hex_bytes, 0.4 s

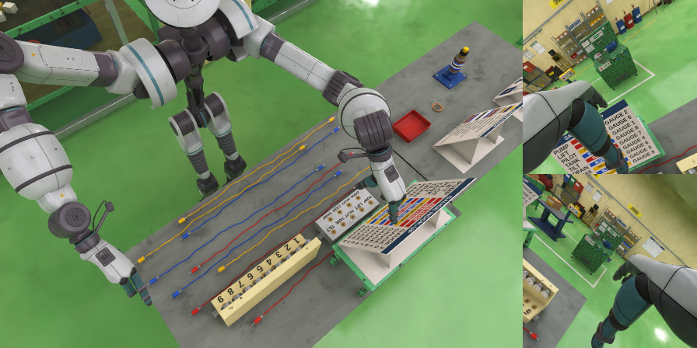R -359 1082 242, 14 95 -28, 71 -29 -64, 85, tips 21 -14 152, 22 129 153, 8 54 93. L 336 1023 466, 0 100 0, -62 0 79, 83, tips 22 14 152, 22 -126 154, 8 -54 93. Base. Camera 1580, 0 88 48, 100 0 0

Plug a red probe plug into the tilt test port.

6A37E294870E6997C64858008008008008008008008008008008008008008008004CA800800800800800800800800800800800800
